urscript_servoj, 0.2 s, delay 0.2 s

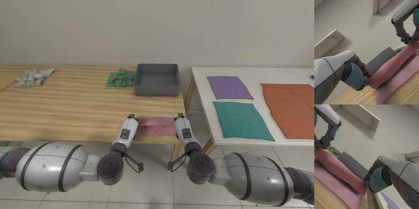R joints 56 54 -79 138 -44 -76 82, 551 -108 860, 71 -1 -70, 69 17 70, 0, tips 20 48 154, 25 67 155, 6 66 155. L joints 79 55 -105 139 -42 -84 93, 548 115 861, 71 0 -71, -70 18 -70, 0, tips 21 -46 153, 31 -64 155, 5 -61 153. Torso joints 442. Base. Head 0 49. Camera 213 0 1394, 66 0 -75, 0 -100 0
servoj([0.9771, 0.9472, -1.3842, 2.4139, -0.7749, -1.3187, 1.4311]) # right
rq_move(255) # right
set_thumb([0.020, 0.048, 0.154]) # right
set_index([0.025, 0.067, 0.155]) # right
set_middle([0.006, 0.066, 0.155]) # right
servoj([1.3763, 0.9664, -1.8263, 2.4238, -0.7403, -1.4656, 1.6225]) # left
rq_move(255) # left
set_thumb([0.021, -0.046, 0.153]) # left
set_index([0.031, -0.064, 0.155]) # left
set_middle([0.005, -0.061, 0.153]) # left
set_torso([0.442])
set_base([0.000, 0.000, 0.0000])
set_head([-0.0012, 0.8507])

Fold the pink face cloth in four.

servoj([0.9926, 0.9486, -1.3712, 2.4196, -0.7315, -1.3161, 1.4169]) # right
set_thumb([0.025, 0.080, 0.140]) # right
set_index([0.029, 0.044, 0.146]) # right
set_middle([0.007, 0.056, 0.149]) # right
servoj([1.3894, 0.9686, -1.8142, 2.4275, -0.7067, -1.4572, 1.6142]) # left
set_thumb([0.025, -0.074, 0.142]) # left
set_index([0.028, -0.042, 0.146]) # left
set_middle([0.006, -0.054, 0.149]) # left
